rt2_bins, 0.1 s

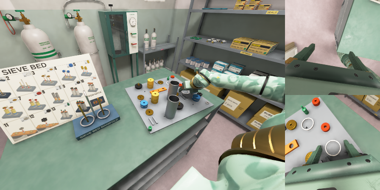R 462 -612 25, 51 -31 -80, -51 -86 1, 72. L 409 406 232, 0 0 -100, 0 -100 0, 110. Base. Head -34 40. Camera 164 -48 456, 63 -43 -65, -56 -83 0

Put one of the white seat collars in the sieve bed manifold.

0 128 128 128 128 128 128 179 128 128 128 128 128 128 0 128 128 128 128 128
